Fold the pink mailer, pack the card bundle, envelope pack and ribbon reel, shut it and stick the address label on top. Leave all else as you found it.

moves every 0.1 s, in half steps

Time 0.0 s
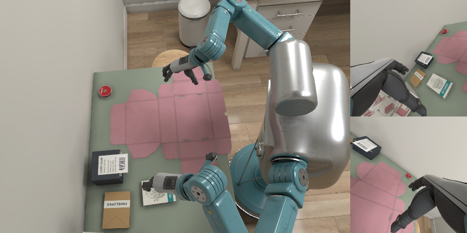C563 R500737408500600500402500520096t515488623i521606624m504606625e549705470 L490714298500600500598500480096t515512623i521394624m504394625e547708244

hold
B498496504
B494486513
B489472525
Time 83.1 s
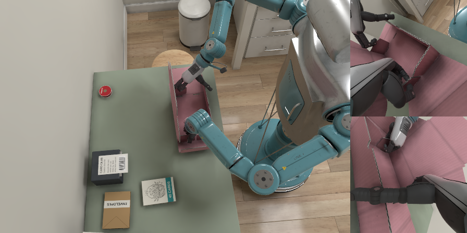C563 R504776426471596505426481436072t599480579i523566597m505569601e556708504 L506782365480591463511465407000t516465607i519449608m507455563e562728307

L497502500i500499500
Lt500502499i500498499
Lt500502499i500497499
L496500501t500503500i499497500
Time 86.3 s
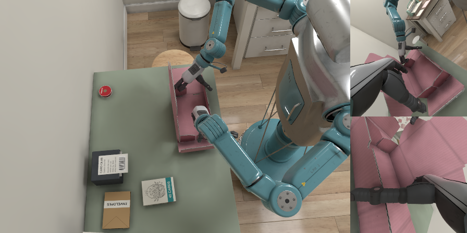C563 R504776425471596505426481436072t599480579i523566597m505569601e556708504 L513745363479598497512500401068t517510624i515398625m506456574e570720292

Lt498504499i500496499
hold
L496504498501500499500t499495501i500507502
L498512477513500499500t500489501i500512502
L503520451527500502500t500485501
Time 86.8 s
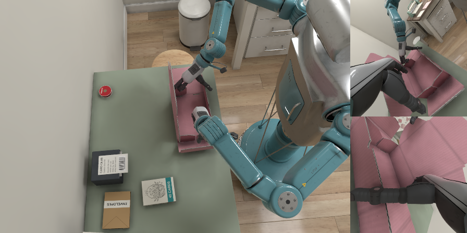C563 R504776425471596505426481436072t599480579i523566597m505569601e556708504 L514746361479598501512504401063t515507624i515401626m506456574e572721290

L506526437534500504500t500488500i500511500
L506526437534500504500t500489500i500510500e570528449
L503528439534500504500t500488500i500510500e565524458
L504528436534500504500t500487500i500511500
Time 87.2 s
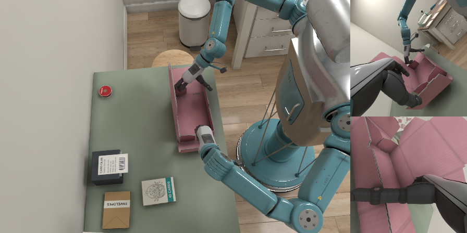C563 R504776425471596505426481436072t599480579i523566597m505569601e556708504 L516751349475594525512529405041t515491625i515414626m506456574e587728279

L505528438532500502500t500489500i500510500
L506530439532500502500t500500499i500501500
L503546445532500502500t501494499i501507499m500500499
L501564455530500502500t500499500i500504500m500500501
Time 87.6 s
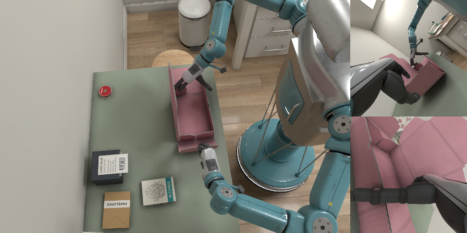C563 R504776425471596505426481436072t599480579i523566597m505569601e556708504 L518757337473584548511552415030t515484624i515421626m506456574e598734276

L501582480518500502500t500497501
L496588504t500496500i500505500m501500500
L495562510t500499500i500501500
L496526504
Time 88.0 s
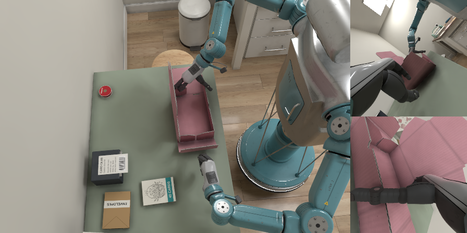C563 R504776425471596505426481436072t599480579i523566597m505569601e556708504 L518772335472579555510559420023t515480624i516427626m506456574e600743279

Le499494499
Lm499500501
hold
hold
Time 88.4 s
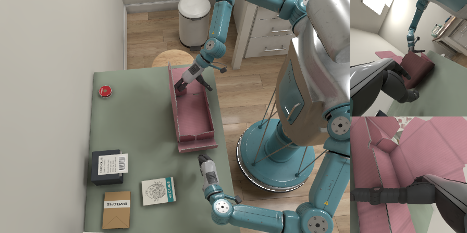C563 R504776425471596505426481436072t599480579i523566597m505569601e556708504 L518773335472579554510559420024t515480624i516426626m506456575e600742279

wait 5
L497500500
hold
hold
hold
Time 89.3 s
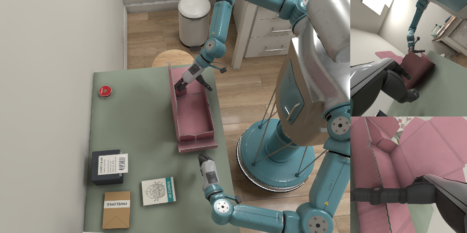C563 R504776425471596505426481436072t599480579i523566597m505569601e556708504 L518773335472579554510559420024t515480624i516426626m506456575e600742279

L493510512503500500500
L489514527
L489506535506502500500
L492492538508502500500
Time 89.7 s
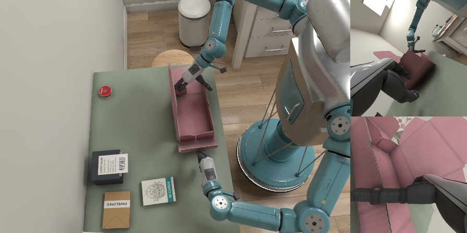C563 R504776425471596505426481436072t599480579i523566597m505569601e556708504 L517774339472578555510560420024t515480624i516426626m506456575e598745281

L493482537510500499500
L493476534510498499500
L493476537510500502500
L492482538510500502500i499499500
